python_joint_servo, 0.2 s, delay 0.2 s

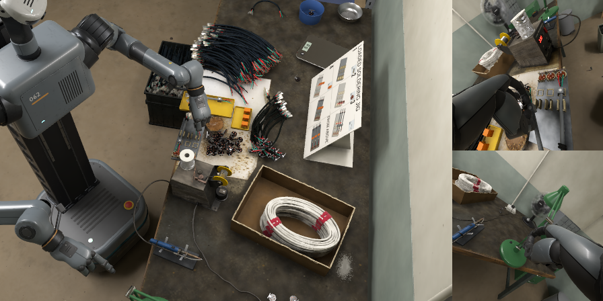R joints -6 64 -15 131 26 -49 41, 528 -266 955, 26 5 -96, 94 20 26, 0, tips 35 77 94, 30 110 120, 6 40 64, -13 37 60. L joints -35 32 15 129 53 -65 -27, 347 390 816, -4 1 -100, -91 42 4, 4, tips 17 -31 108, 25 -57 110, 6 -45 63, -13 -42 57. Torso joints 677. Base. Camera 1079 -409 2322, -32 44 -84, 76 64 4
right.servo_j([-0.098, 1.114, -0.268, 2.294, 0.447, -0.849, 0.713])
right.gripper.move(0.000)
right.move_thumb(0.035, 0.077, 0.094)
right.move_index(0.030, 0.110, 0.120)
right.move_middle(0.006, 0.040, 0.064)
right.move_ring(-0.013, 0.037, 0.060)
left.servo_j([-0.613, 0.566, 0.255, 2.253, 0.933, -1.129, -0.464])
left.gripper.move(0.004)
left.move_thumb(0.017, -0.031, 0.108)
left.move_index(0.025, -0.057, 0.110)
left.move_middle(0.006, -0.045, 0.063)
left.move_ring(-0.013, -0.042, 0.057)
torso.move(0.677)
base.move(0.000, 0.000, 0.000)

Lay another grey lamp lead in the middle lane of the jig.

right.move_thumb(0.035, 0.077, 0.095)
right.move_middle(0.006, 0.041, 0.065)
left.servo_j([-0.554, 0.647, 0.177, 2.241, 1.079, -1.167, -0.681])
left.gripper.move(0.000)
left.move_thumb(0.018, -0.037, 0.105)
left.move_index(0.025, -0.050, 0.106)
left.move_middle(0.006, -0.044, 0.064)
